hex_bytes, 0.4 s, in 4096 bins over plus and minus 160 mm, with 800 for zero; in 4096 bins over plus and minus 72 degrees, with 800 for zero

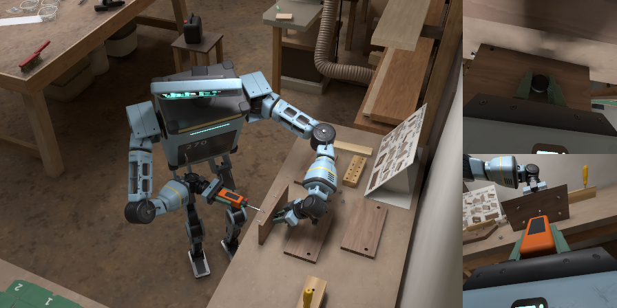R -72 1469 1307, 86 -1 -51, -51 1 -86, 42. L 118 1470 1197, -61 71 35, -50 -1 -87, 30. Base. Camera 2312, -3 68 73, 100 5 0

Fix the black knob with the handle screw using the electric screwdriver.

80A8067D2800800800B5D800800800800800800FEF800800800
